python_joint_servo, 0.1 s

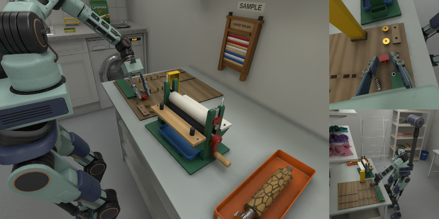R joints -75 73 -47 96 20 48 110, 438 162 42, 10 -60 -79, -99 -16 0, 44. Torso joints 396. Base. Camera 121 -639 519, 41 72 -56, 88 -48 1
arm.servo_j([-1.308, 1.272, -0.817, 1.677, 0.355, 0.840, 1.912])
arm.gripper.move(0.044)
torso.move(0.396)
base.move(0.000, 0.000, 0.000)

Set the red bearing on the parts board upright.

arm.servo_j([-1.347, 1.352, -0.845, 1.606, 0.323, 0.925, 1.982])
